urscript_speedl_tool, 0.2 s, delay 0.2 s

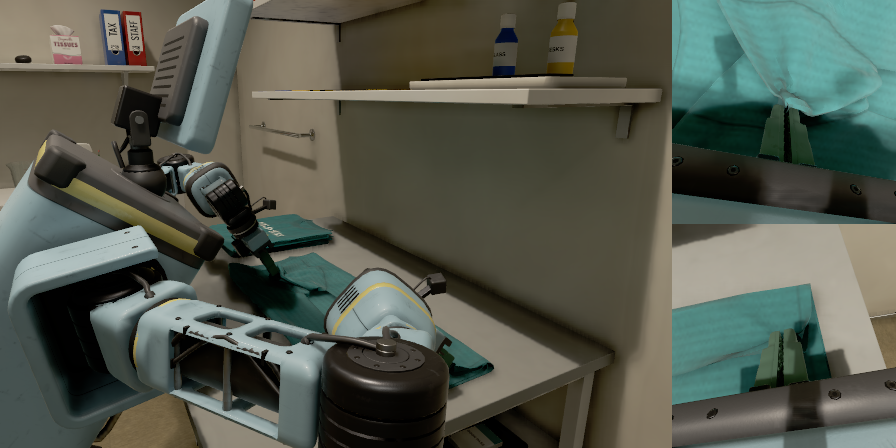R 178 426 691, 64 67 38, 51 0 -86, 3. L -155 408 1053, 42 88 24, 50 0 -87, 3. Base. Camera 1236, 0 27 96, 100 0 0

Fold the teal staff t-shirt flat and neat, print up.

speedl(in_tool([-0.013, 0.000, -0.002, 0.00, 0.00, 0.00]), a=5) # right
rq_move(247) # right
speedl(in_tool([-0.020, 0.000, 0.007, 0.00, -0.07, 0.00]), a=5) # left
rq_move(247) # left
set_base([0.000, 0.000, 0.00])
